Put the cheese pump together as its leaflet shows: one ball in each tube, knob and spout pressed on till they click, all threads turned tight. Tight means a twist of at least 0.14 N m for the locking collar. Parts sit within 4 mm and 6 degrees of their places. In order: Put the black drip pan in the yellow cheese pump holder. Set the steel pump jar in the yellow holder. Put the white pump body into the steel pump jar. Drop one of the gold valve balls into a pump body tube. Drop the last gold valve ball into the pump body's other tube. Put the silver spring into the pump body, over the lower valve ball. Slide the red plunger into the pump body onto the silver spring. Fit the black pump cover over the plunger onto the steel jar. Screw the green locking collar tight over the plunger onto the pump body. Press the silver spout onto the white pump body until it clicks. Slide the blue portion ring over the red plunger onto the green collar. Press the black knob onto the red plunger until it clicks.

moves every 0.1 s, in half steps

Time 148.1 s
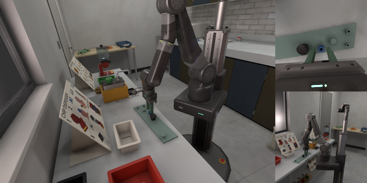C528 R505632438500600500465500594038e535487433

R502522501
R502512501
hold
hold
R503500499500500500462
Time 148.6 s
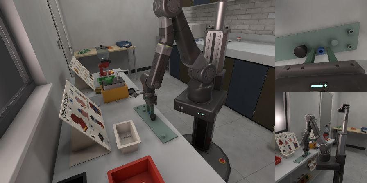C528 R505636438500600500465500594038e532489432

hold
hold
hold
hold
hold
R500496500
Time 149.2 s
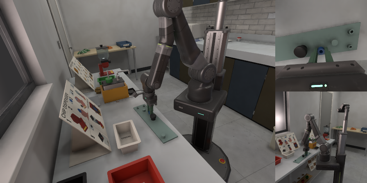C528 R505636438500600500465500594022e532489432

R500480500
R502460501
R498434504
R493414510
R477408524
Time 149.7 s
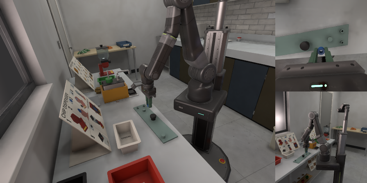C528 R504623439500600500465500594022e544481438

R458414539
R441430556
R429446565
R425454570
R425456570
